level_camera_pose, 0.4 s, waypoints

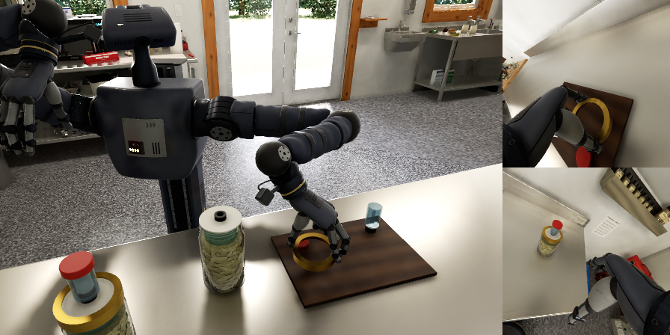R -385 233 564, 0 100 0, -13 0 -99, 96, tips 15 -12 123, 21 106 124, 4 106 125, -13 107 122, -28 104 102. L 131 496 538, 0 100 0, -92 0 38, 89, tips 15 6 125, 24 -99 126, 6 -97 125, -10 -41 58, -21 -40 53. Camera 568, -1 48 88, 100 2 0
R404558391500600500487500401096t500500500i500500500m500500500r500500500l500500500 L533624385500600500408500538089t500500500i500500500m500500500r500500500l500500500

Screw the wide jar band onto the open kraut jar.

R403558391 L521602385500600501404500527075t501469503i499511502m500514499r500499498l500499498
